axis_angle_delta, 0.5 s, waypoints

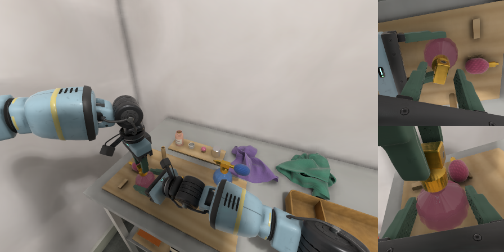R 523 232 47, 34 87 -36, 93 -36 1, 72. L 524 233 125, 0 0 -100, 61 79 0, 42. Base. Camera 201 14 528, 81 13 -57, 16 -99 0

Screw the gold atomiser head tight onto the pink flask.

right position: 0.0 0.0 0.0; rotation: -0.67 0.74 0.00 0.6; gripper: 6.2
left position: 0.0 -0.1 -0.1; rotation: 0.01 0.00 1.00 46.0
base: 0.0 0.0 0.0
